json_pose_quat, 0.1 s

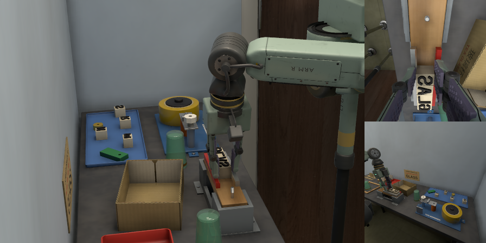R 550 172 100, -3 -21 -98, 100 -9 -1, 29. Base. Camera 881 1225 649, -21 -90 -38, -97 24 -4
{"arm": {"position": [0.550, 0.172, 0.100], "rotation": [0.071, 0.733, 0.671, -0.082], "gripper": 0.029}, "base": [0.000, 0.000, 0.000]}

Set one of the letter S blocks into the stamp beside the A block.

{"arm": {"position": [0.551, 0.172, 0.100], "gripper": 0.040}}
